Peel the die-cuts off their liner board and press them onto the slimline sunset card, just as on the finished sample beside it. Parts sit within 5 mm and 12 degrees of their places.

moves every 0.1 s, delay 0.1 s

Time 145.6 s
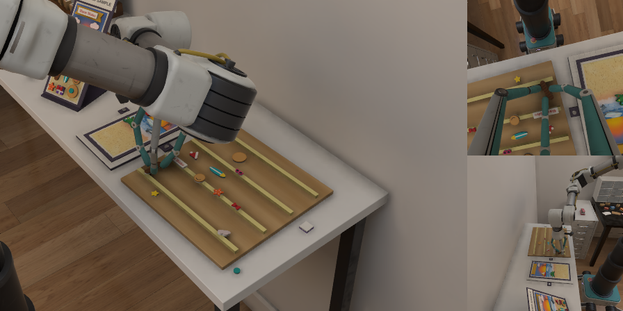C541 R460727508486598487505514599021t500483700i514508699m486508700e492632432

hold
hold
Rt500506500i496498500m505497500
hold
Rt500506500i496498500m505497500
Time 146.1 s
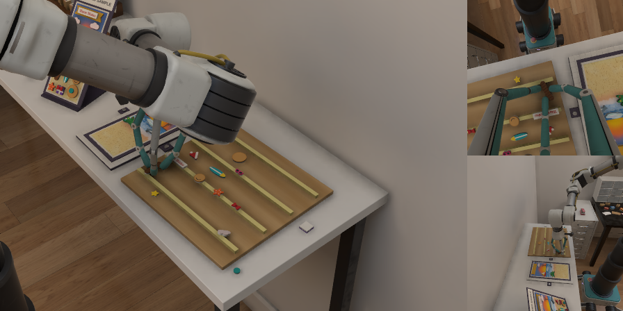C541 R460728508486598487505514599016t500486700i513507700m488507700e492632432

Rt500502499i498499499m502499499
Rt500506497i492495497m507497497
Rt500507497i491494496m508496496
Ri490494496
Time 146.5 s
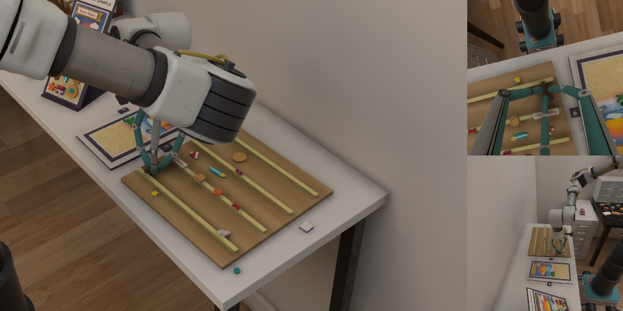C541 R460727508486598487505514599009t500491699i512507699m491504699e492632432

Ri492496497
R498500500i494497498m505499499
hold
hold
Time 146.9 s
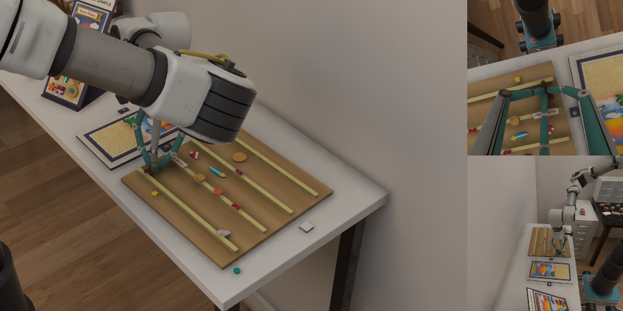C541 R460727508486598487505514599005t500492698i510506698m493502698e492632432

R499496501
R498491502
R495487506500501499500
R489485514501504497500t500501500i496498499m501501500
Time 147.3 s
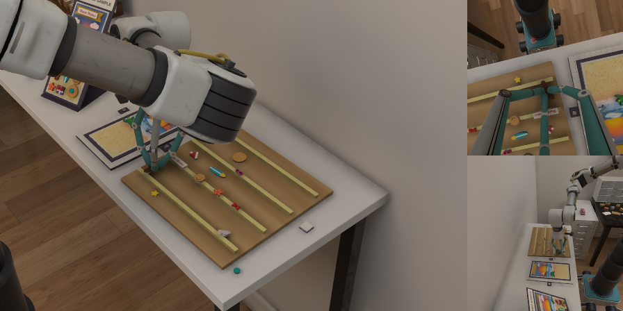C541 R460726508486598487505514599004t500493698i510506698m494502698e492631432

R477486528502508495500
R467489541503512494500
R458492552504515493500e475509543
R454496557505517492500e469510547
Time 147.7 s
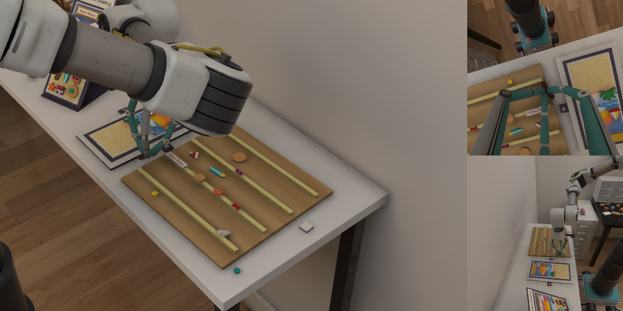C541 R453722517490599490514512598005t500493698i510506699m494502698e487633441

R453500557506517492500
R455503555506516492500
R463505544506513494500
R473506532504510495500
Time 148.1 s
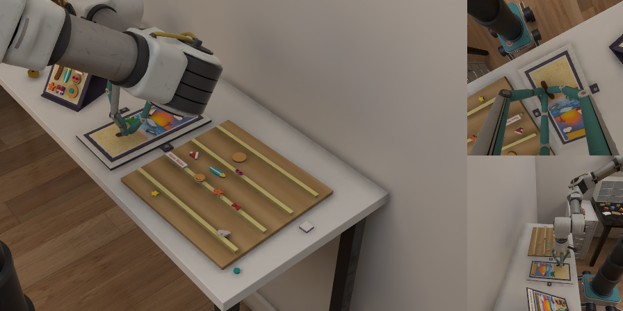C541 R439722535497600496533505594005t500493698i510506699m494502698e475637456

R484505518503506497500
hold
hold
hold
